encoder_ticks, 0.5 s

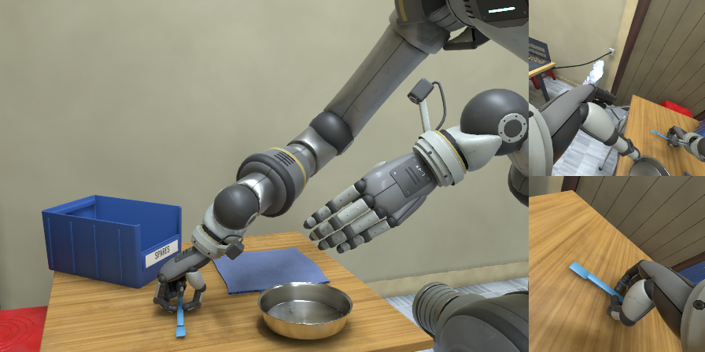R joints 58 35 -52 85 7 -55 63, 689 -208 553, 0 0 -100, 98 -19 0, 1, tips 14 28 90, 15 47 92, 5 37 53, -8 34 49, -18 33 44. L joints 12 1 -15 144 -1 -65 68, 535 57 787, 37 -71 -59, -82 -55 15, 81, tips 13 10 103, 18 -89 104, 3 -89 105, -11 -90 102, -24 -88 86. Torso joints 113. Camera 800 595 952, -30 -93 -20, -95 31 0
2704,2442,1462,3014,2126,1425,2761,1,14,28,90,15,47,92,5,37,53,-8,34,49,-18,33,44,2179,2061,1873,3684,2036,1306,2822,81,13,10,103,18,-89,104,3,-89,105,-11,-90,102,-24,-88,86,113

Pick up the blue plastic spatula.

2728,2494,1445,3122,2164,1359,2673,0,15,34,88,17,41,88,5,37,53,-8,35,48,-18,35,42,2179,2061,1873,3684,2036,1306,2822,81,13,10,103,18,-89,104,3,-89,105,-11,-90,102,-24,-88,86,113
